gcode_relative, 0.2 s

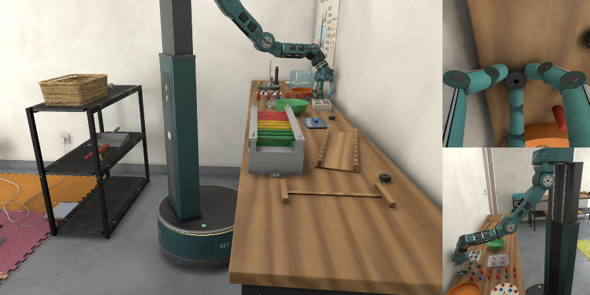R 602 -162 17, 0 0 -100, -51 86 0, 25, tips 0 -21 152, 18 10 152, -18 11 152. Base. Camera -554 -1537 355, 37 87 -33, 92 -39 -1

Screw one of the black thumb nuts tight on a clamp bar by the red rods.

G91 G1 X0.0 Y0.0 Z0.0 A0.0 B0.0 C0.0 S9.2
M100 (thumb) 0.0 -1.5 -0.8
